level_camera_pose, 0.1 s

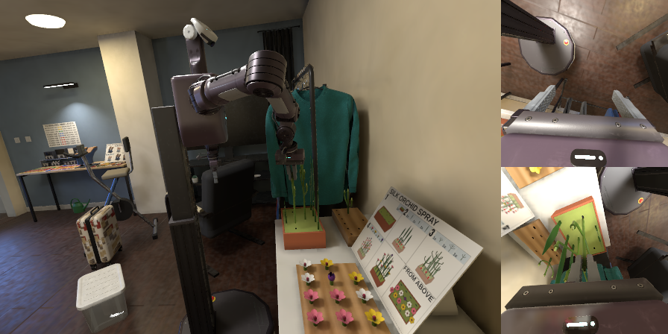R 147 298 980, 10 95 30, -94 0 34, 9. L -255 404 1447, 0 100 0, -14 0 99, 110. Base. Camera 614, -2 24 97, 99 10 0
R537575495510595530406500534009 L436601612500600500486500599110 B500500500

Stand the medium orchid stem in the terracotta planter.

R537576495510595530406500534000
